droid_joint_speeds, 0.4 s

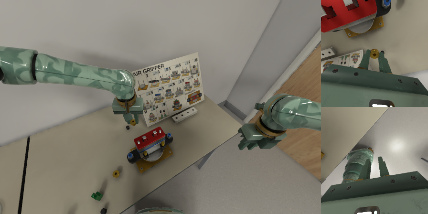R joints 89 75 -102 130 104 -92 83, 338 -320 142, 0 0 -100, 1 -100 0, 23. L joints 105 26 -120 100 116 -75 92, 457 122 142, 0 0 -100, 0 100 0, 25. Torso joints 378. Base. Head 0 48. Camera 131 2 593, 67 0 -74, 0 -100 0

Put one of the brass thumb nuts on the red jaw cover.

[0.00, -0.01, 0.00, 0.01, 0.00, -0.01, 0.02, 0.80, 0.00, 0.01, 0.00, 0.01, -0.01, 0.00, 0.00, 1.00, 0.000, 0.038, -0.221, 0.545, 0.00, 0.00]
